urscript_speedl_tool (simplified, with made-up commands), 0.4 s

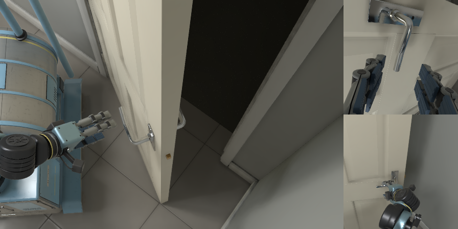R -165 1015 334, 60 64 48, -58 76 -28, 55. Camera 2092, 2 94 34, 100 -3 0

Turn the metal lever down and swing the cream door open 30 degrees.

speedl(in_tool([-0.001, 0.000, -0.018, 0.00, 0.00, 0.00]), a=5)
rq_move(138)
